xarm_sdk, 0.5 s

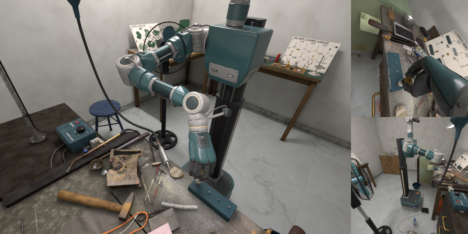R 422 173 902, 3 -1 -100, 58 82 1, 19, tips 15 30 124, 21 62 125, 4 65 125, -13 58 122, -28 60 109. Base. Camera 765 334 1371, -62 -53 -58, -68 74 5
arm.set_servo_cartesian([421.8, 172.9, 902.4, 179.5, 1.5, 144.7])
arm.set_gripper_position(164)
arm.move_thumb(15.0, 29.9, 123.9)
arm.move_index(21.0, 62.2, 125.3)
arm.move_middle(3.9, 64.7, 125.2)
arm.move_ring(-12.6, 57.8, 121.7)
arm.move_little(-28.0, 59.7, 108.7)
base.move(0.0, 0.0, 0.0)

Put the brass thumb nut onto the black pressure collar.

arm.set_servo_cartesian([423.0, 174.4, 902.2, 179.6, 1.5, 116.6])
arm.set_gripper_position(29)
arm.move_thumb(14.9, 38.2, 121.7)
arm.move_index(21.2, 57.0, 123.7)
arm.move_middle(4.3, 59.9, 123.7)
arm.move_ring(-12.6, 58.4, 121.7)
arm.move_little(-27.9, 60.4, 108.7)
